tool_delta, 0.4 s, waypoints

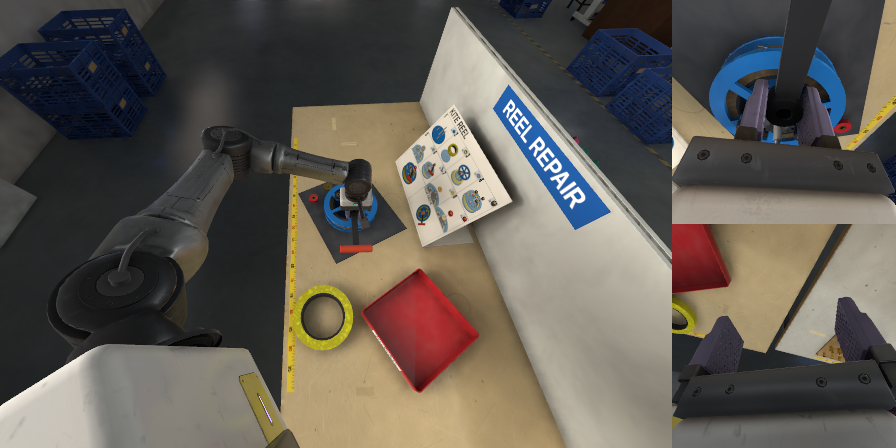R 398 381 -190, 0 100 0, 61 0 -79, 94. L 60 636 408, 0 100 0, -100 0 -1, 31. Head 52 60. Camera 742, 0 87 49, 100 0 0

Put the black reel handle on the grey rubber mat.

L572495553500500493469 E499500
